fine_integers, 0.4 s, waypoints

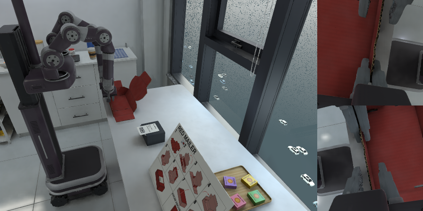R 341 -47 74, 3 49 -87, 100 -3 2, 30. L 337 39 37, 1 -50 -87, -100 -1 0, 7. Base. Camera 226 -1389 838, 29 80 -53, 94 -33 1
34050,-4658,7412,-19625,-19220,-5386,2997,33699,3895,3746,19350,-19218,5233,707,0,0,0

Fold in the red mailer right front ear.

32873,-10050,10323,-21316,-15962,-4529,2997,33666,3838,3760,19361,-19201,5224,0,4,6,0
